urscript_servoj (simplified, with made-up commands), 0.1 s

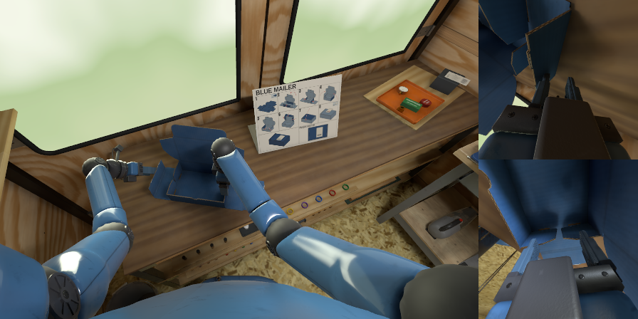R joints -32 26 72 0 -98 -51, 512 52 82, 0 0 -100, 99 -13 0, 80. L joints 34 24 60 40 -82 141, 581 382 55, 41 -49 -77, 12 86 -49, 33. Torso joints 706. Base. Head 0 56. Camera 99 1 860, 56 0 -83, 0 -100 0
right: servoj([-0.5503, 0.4484, 1.2564, 0.0033, -1.7104, -0.8852])
right: rq_move(37)
left: servoj([0.5893, 0.4260, 1.0457, 0.6939, -1.4318, 2.4549])
left: rq_move(167)
set_torso([0.706])
set_base([0.000, 0.000, 0.0000])
set_head([-0.0004, 0.9771])

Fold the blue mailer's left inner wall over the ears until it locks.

right: servoj([-0.5460, 0.4523, 1.2234, 0.0108, -1.6936, -0.8890])
right: rq_move(34)
left: servoj([0.6273, 0.5532, 0.7355, 0.8638, -1.4733, 2.3858])
left: rq_move(80)
set_base([0.000, 0.000, 0.0002])
